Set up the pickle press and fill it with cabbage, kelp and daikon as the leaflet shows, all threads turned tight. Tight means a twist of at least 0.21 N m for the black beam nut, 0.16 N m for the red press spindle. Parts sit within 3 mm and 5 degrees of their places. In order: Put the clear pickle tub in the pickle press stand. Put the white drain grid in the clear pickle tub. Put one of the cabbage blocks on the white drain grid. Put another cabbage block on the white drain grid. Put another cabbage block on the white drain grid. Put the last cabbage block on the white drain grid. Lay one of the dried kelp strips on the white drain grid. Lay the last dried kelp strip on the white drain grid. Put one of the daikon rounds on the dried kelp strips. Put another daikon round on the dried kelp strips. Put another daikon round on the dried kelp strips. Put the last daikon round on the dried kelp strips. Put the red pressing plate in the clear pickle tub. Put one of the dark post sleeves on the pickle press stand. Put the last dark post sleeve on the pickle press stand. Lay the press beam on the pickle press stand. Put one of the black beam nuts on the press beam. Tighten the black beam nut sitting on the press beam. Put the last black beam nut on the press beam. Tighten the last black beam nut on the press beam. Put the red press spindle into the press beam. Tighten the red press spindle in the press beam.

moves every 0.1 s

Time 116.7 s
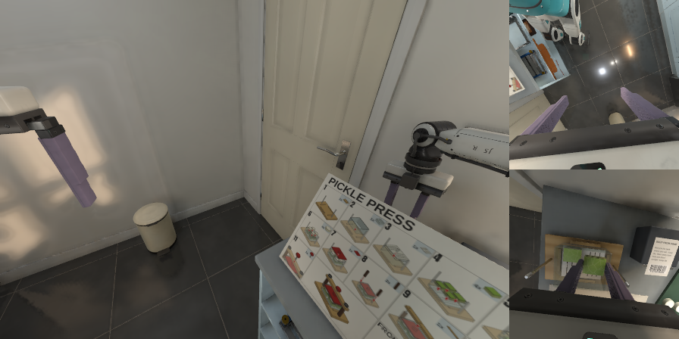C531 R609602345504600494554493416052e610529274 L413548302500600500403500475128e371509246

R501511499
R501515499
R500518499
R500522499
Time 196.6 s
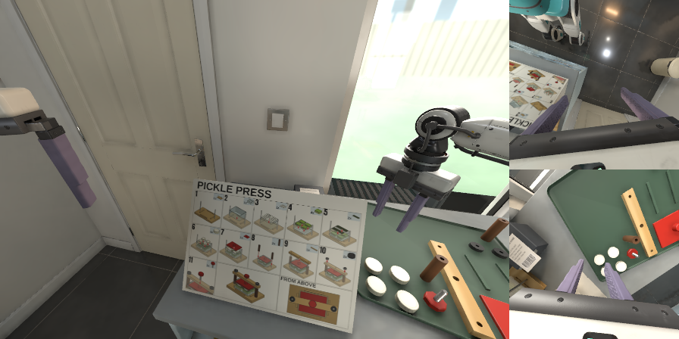C531 R589590331500600500545500411051e620528263 L413549302500600500403500475128e370510247

R485496464500515500500
R483498461500517500500
R483501461499518501500
R486507468499515501500
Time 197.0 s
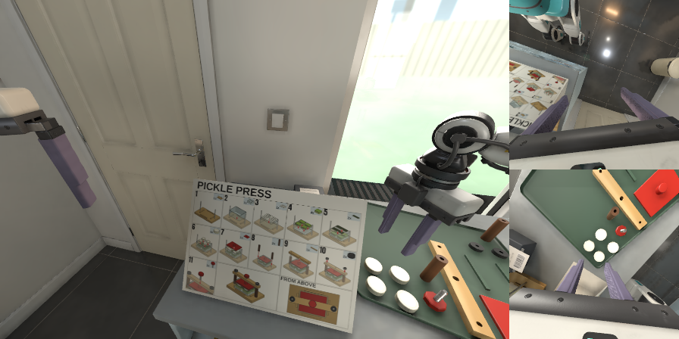C531 R582589314500600501521501402051e625529255 L413549302500600500403500475128e370510247

R490516478499512501500
R495531489499507500500
R499543497499502500500e501509500
R500550500
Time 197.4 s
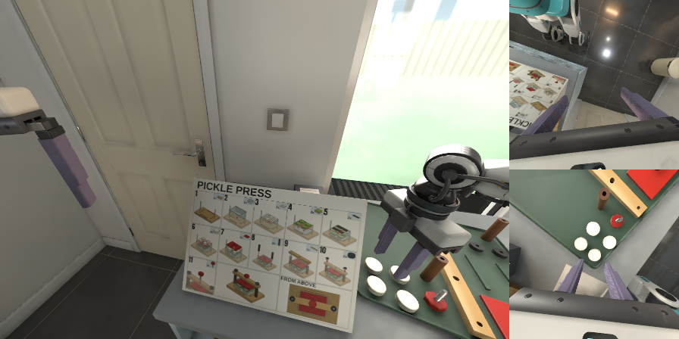C531 R580604310500600500512500401051e627532252 L413548302500600500403500475128e370510247

R500549500
R500540499
R500527500
R500514500
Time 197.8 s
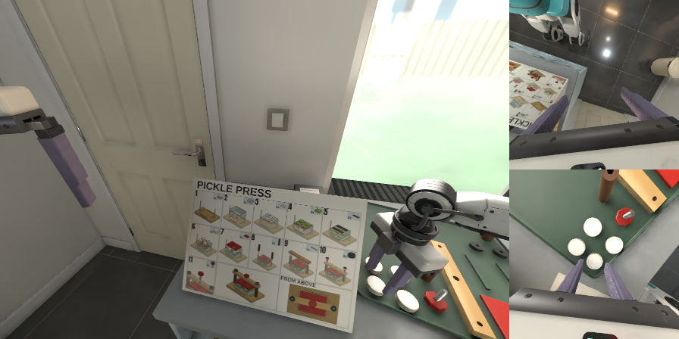C531 R580619310500600500513500401051e627537253 L413548302500600500403500475128e370510247

hold
hold
hold
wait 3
R502504500
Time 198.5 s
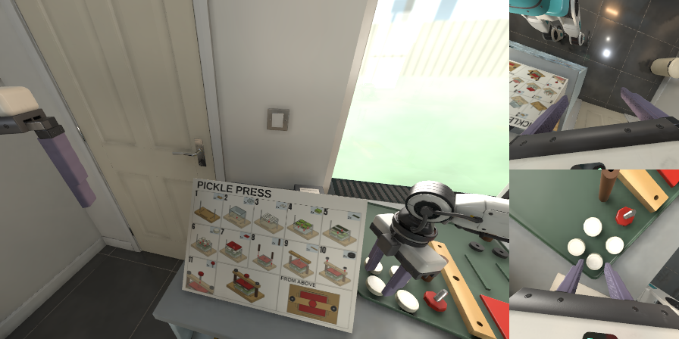C531 R580620310500600500513500401051e627537253 L413548302500600500403500475128e370510247

R503508499
R502509499500501500500
R500508500
R500508500
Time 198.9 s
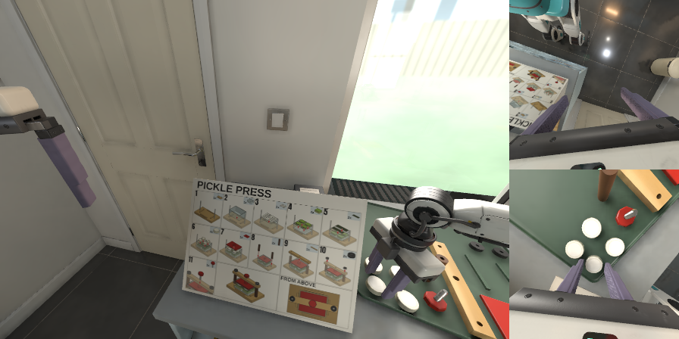C531 R580623310500600500512500401051e627539253 L413548302500600500403500475128e370510247

R500506500
R500503500
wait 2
R500500500500500500497
R500500500500500500496
hold
